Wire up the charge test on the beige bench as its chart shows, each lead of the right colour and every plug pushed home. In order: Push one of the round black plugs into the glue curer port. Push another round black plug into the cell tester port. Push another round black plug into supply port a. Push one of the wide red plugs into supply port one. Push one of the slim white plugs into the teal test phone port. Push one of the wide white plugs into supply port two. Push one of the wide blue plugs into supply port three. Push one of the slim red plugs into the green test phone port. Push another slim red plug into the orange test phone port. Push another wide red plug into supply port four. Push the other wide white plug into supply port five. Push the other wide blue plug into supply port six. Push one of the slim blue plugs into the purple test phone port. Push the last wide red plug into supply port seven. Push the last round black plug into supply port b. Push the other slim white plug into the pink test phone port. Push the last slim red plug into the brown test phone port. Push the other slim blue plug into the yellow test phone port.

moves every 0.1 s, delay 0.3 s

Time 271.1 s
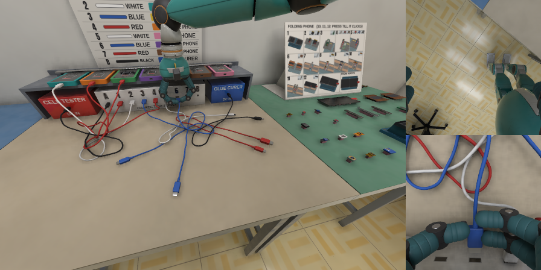C539 R480554363501600502404502473007t500488629i512510630m488515631e548484334 L399441213500600500570500571126t500575645i512426647m488426647e433402149 E454539

hold
hold
R500500499
R500501499
R500501500
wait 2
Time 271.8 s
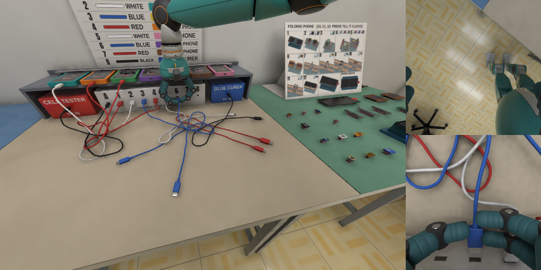C539 R480554363501600503404501473007t500488629i512510630m488515631e548484334 L399442213500600500570500571126t500575645i512426647m488426647e433402149 E454539

R499500502499501501500
R499500505
R499500506500501501500
R498500505
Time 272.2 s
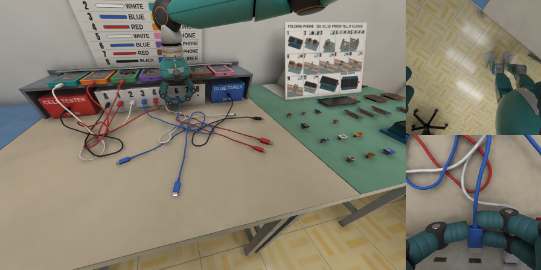C539 R480555363501600503404501473007t500488629i512510630m488515631e548484334 L399442213500600500570500571126t500575645i512426647m488426647e433402149 E454539

R499500503500500501500
hold
hold
hold
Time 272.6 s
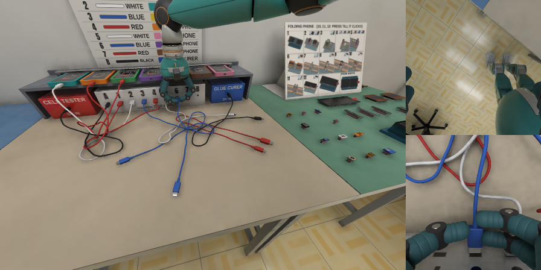C539 R479555365499600502403500474007t500488629i512510630m488515631e548484334 L399442213500600500570500571126t500575645i512426647m488426647e433402149 E454539

R500501501
R499501502
R499501503
R499501503500500499500
R499501504
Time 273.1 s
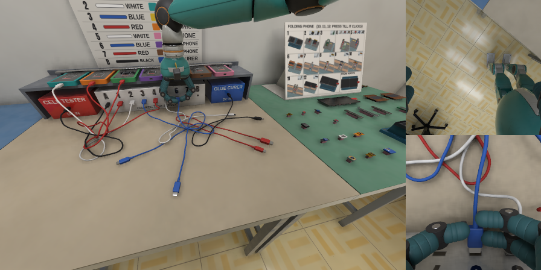C539 R479555365499600502403499474007t500488629i512510630m488515631e548484334 L399442213500600500570500571126t500575645i512426647m488426647e433402149 E454539

R499501504
R500500505
R499500506
R499500507
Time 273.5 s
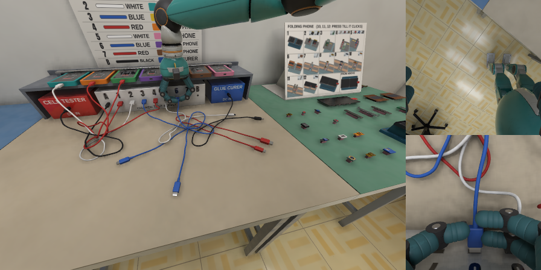C539 R479555366499600502404500474007t500488629i512510630m488515631e546485334 L399442213500600500570500571126t500575645i512426647m488426647e433402149 E454539

R499500508
R498500510
R498501510
hold
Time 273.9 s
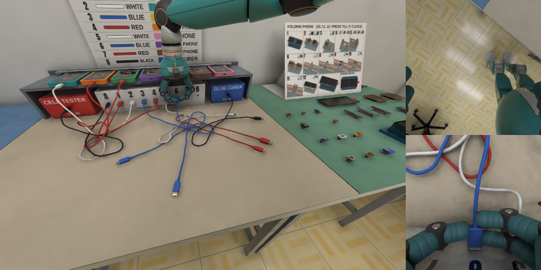C539 R478555368500600502404500473007t500488629i512510630m488515631e545485334 L399442213500600500570500571126t500575645i512426647m488426647e433402149 E454539

hold
hold
R500501503500500500500t500516489i500488493m500483491
R500501500t500511492i500493495m500488493
Rt500501497i500501498m500496497
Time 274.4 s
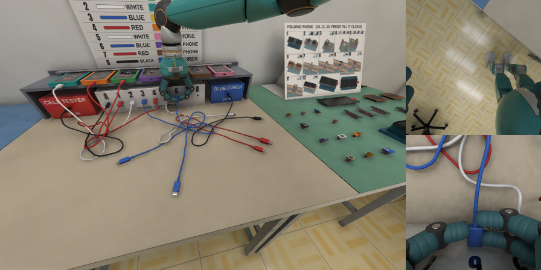C539 R478555369499600501404500473007t500488629i512510630m488514631e544485334 L399442213500600500570500571126t500575645i512426647m488426647e433402149 E454539

R499499499t500494500i500507500m500503499
R498493499t500493501i500509502m500504500
R495486498500501500500t500494501i500507502m500503500e496490502
R486482495499503499500i500504501m500503500e488489500
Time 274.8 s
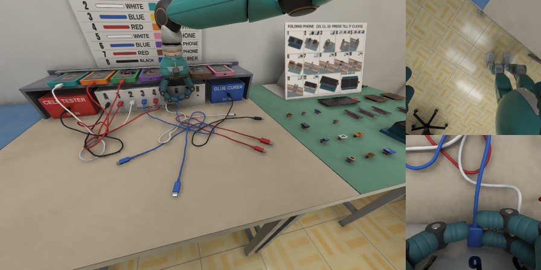C539 R478555368499600502404500473008t500487629i512510629m488514631e545485333 L399442213500600500570500571126t500575645i512426647m488426647e433402149 E454539

R478481492499504499500i500502500e480491498
R478485492499504499500
R484488495499503500500
R492495497
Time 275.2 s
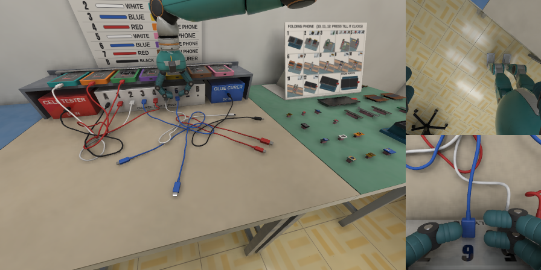C539 R475550367500600501403500475020t500480630i512518631m488518631e542481334 L399441213500600500570500571126t500575645i512426647m488426647e433402148 E454539

hold
hold
hold
hold
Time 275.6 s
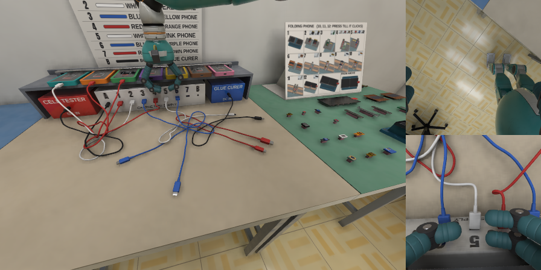C539 R468545365500600500402500480022t500480630i512519631m488519631e536479333 L399441213500600500570500571126t500575645i512426647m488426647e433402149 E454539

hold
R502505495500501501500t500506500i500495500m500495500
R503511490499501503500
R503517487499500505500i500495500m500495500
R503520487499500505500t500503500i500495500m500495500
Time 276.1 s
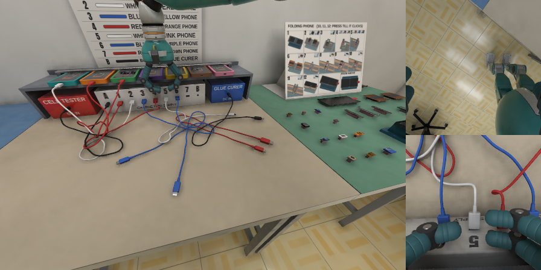C539 R468545365500600500402500480022t500480630i512519631m488519631e536479333 L399441213500600500570500571126t500575645i512426647m488426647e433402149 E454539

R502519492t500500499i500499499m500499499
R500514498t500505496i500495497m500495497
R499507502t500500499i500499500m500499500
R500503505t500503498i500496499m500496499
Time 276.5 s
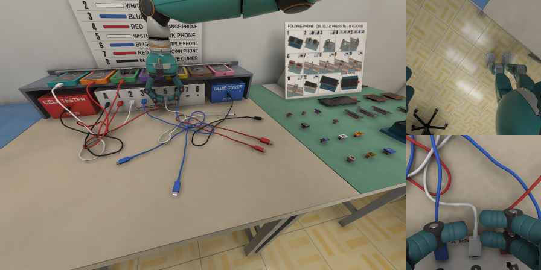C539 R469552359494600499402494480010t500486630i512513631m488513631e542484333 L399441213500600500570500571126t500575645i512426647m488426647e433402149 E454539

R502500507t500499502i500501502m500501502
R504499508t500502500i500499500m500499500
R505499509t500499502i500502501m500501501
R505499509
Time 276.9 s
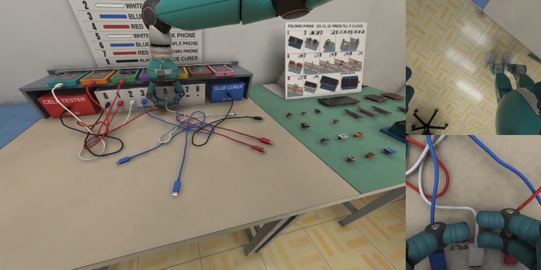C539 R469555361494600499402494480005t500488627i512510629m488510629e542486333 L399441213500600500570500571126t500575645i512426647m488426647e433402149 E454539

R505500509t500498502
Rt500498502
Rt500498502
Rt500498501m500497499
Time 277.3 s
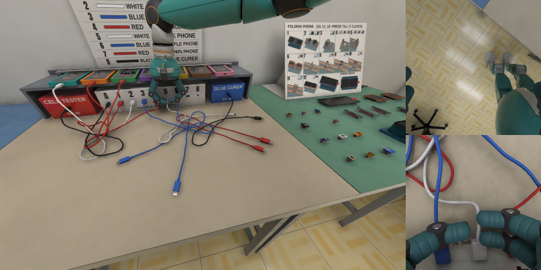C539 R470554363493600498402493479007t500489629i512511630m488513631e542485333 L399441213500600500570500571126t500575645i512426647m488426647e433402149 E454539

hold
Rm500496499
R502501505
R499499498m500495499
R496496490
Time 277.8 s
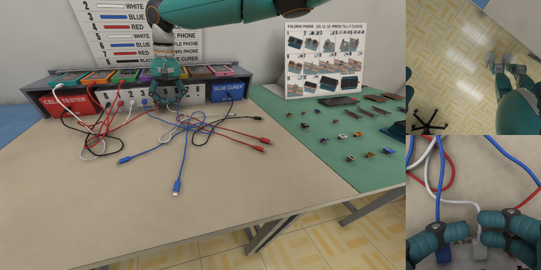C539 R471554363493600498402493479009t500487630i512512630m488514631e542485333 L399441213500600500570500571126t500575645i512426647m488426647e433402149 E454539

R497489489
R500481493t500501499m500499499
R501481498m500501500
R501487500m500502500
